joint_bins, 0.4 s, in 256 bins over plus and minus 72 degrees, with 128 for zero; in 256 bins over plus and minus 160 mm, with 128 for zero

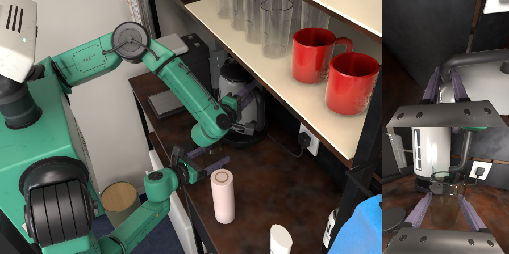R joints -12 -5 -34 82 -110 -18 -77, 475 88 52, 93 30 -21, 31 -95 0, 68. L joints 107 -1 -138 82 -148 90 42, 629 120 226, 90 44 -1, 0 -1 -100, 24. Torso joints 822. Camera 196 -606 864, 21 70 -68, 91 -39 -12

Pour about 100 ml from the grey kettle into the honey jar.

128 128 128 128 128 128 128 184 136 132 133 130 133 126 126 1 128
